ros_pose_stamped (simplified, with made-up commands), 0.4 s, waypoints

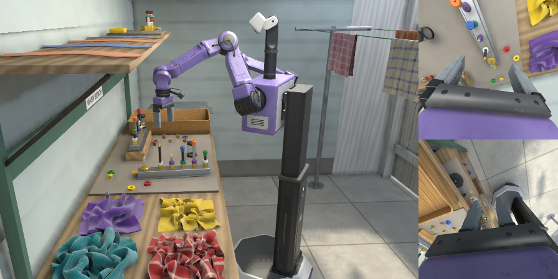R 381 -432 273, 0 0 -100, -95 -32 0, 33. L 406 423 291, 0 0 -100, 0 100 0, 94. Base. Camera -473 1692 749, 43 -84 -33, -89 -45 0
right_pose: {position: {x: 0.3806, y: -0.4322, z: 0.2726}, orientation: {x: -0.812, y: 0.584, z: 0.001, w: 0.000}}
right_gripper: {position: 0.0331}
left_pose: {position: {x: 0.4064, y: 0.4233, z: 0.2912}, orientation: {x: 0.000, y: -1.000, z: -0.001, w: 0.000}}
left_gripper: {position: 0.0940}
base: {forward: 0.0000, left: 0.0000, turn_left: 0.000}

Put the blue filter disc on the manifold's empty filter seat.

right_pose: {position: {x: 0.3808, y: -0.4314, z: 0.2725}, orientation: {x: -0.812, y: 0.584, z: 0.001, w: 0.000}}
left_pose: {position: {x: 0.4062, y: 0.4236, z: 0.2912}, orientation: {x: 0.000, y: -1.000, z: 0.000, w: 0.000}}
base: {forward: 0.0000, left: 0.0000, turn_left: -0.185}
